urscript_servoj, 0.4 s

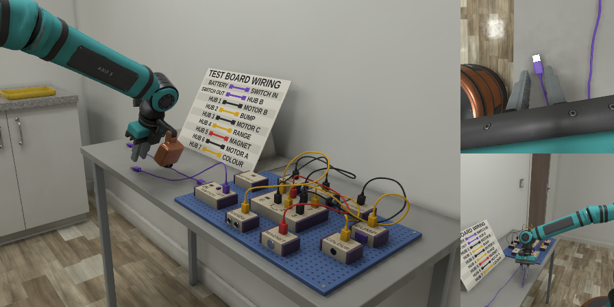R joints 17 6 111 30 66 76, 687 -81 813, 13 44 -89, 96 -28 0, 22. Camera -285 -760 1199, 88 35 -31, 37 -93 0
servoj([0.2906, 0.1132, 1.9326, 0.5211, 1.1514, 1.3319])
rq_move(205)

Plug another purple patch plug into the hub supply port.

servoj([0.2853, 0.1189, 1.9438, 0.5254, 1.1329, 1.3283])
